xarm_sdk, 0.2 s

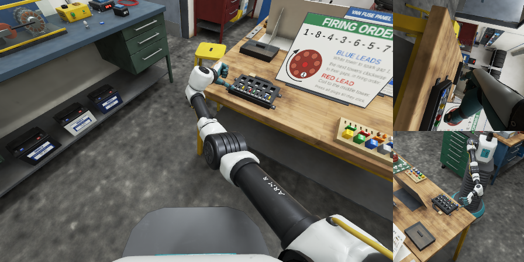R 733 -167 77, 15 -87 -47, 99 17 1, 65, tips 17 -7 124, 15 104 124, 6 44 74, -10 41 66, -21 39 59. Base. Camera 103 -2 530, 59 -1 -81, -1 -100 0
arm.set_servo_cartesian([732.6, -166.8, 77.2, 179.3, 61.7, 99.1])
arm.set_gripper_position(580)
arm.move_thumb(17.5, -6.7, 123.9)
arm.move_index(14.7, 103.9, 124.2)
arm.move_middle(6.4, 43.6, 74.3)
arm.move_ring(-9.8, 40.6, 66.0)
arm.move_little(-21.0, 39.3, 59.4)
base.move(0.0, 0.0, 0.0)

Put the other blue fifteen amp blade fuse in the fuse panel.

arm.set_gripper_position(637)
arm.move_thumb(15.5, -12.7, 122.9)
arm.move_index(14.8, 105.3, 123.8)
arm.move_middle(6.4, 43.1, 74.3)
arm.move_ring(-9.8, 40.6, 66.1)
arm.move_little(-21.6, 39.1, 59.3)
